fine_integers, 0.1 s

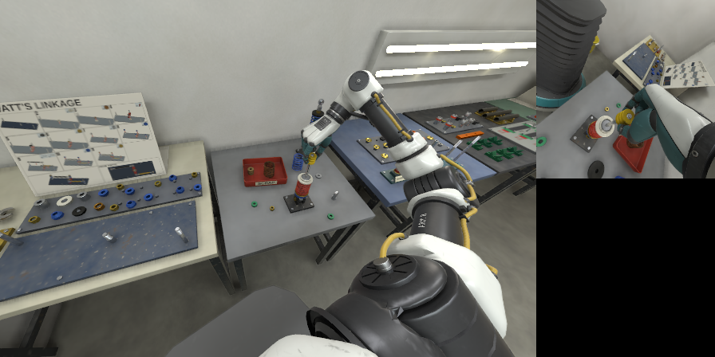R 398 -422 251, 0 3 -100, 9 100 3, 11, tips 12 28 124, 15 64 125, 7 45 62, -10 43 56, -22 42 51. Base. Head -32 43. Camera 104 -50 636, 56 -39 -74, -53 -85 4
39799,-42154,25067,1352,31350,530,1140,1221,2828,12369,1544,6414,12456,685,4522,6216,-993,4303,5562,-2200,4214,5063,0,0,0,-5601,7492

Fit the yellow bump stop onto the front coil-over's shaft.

39925,-42181,24893,1486,31348,546,0,1622,5228,11569,1944,4113,11556,685,4527,6211,-1005,4329,5556,-2164,4215,5053,-6,0,0,-5583,7493
